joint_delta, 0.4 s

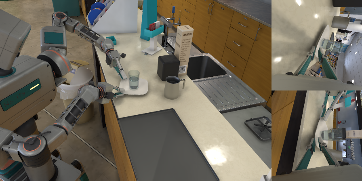R joints 85 -12 -83 87 -133 45 -73, 418 383 25, 15 87 -46, 7 46 89, 14. L joints 56 137 -77 129 -11 39 -14, 354 518 25, 77 -44 -46, 40 -23 89, 14. Torso joints 327. Camera 987 -488 785, -39 71 -59, 87 48 1

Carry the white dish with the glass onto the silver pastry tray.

R499496500493501498498500 L498497502502502493503500
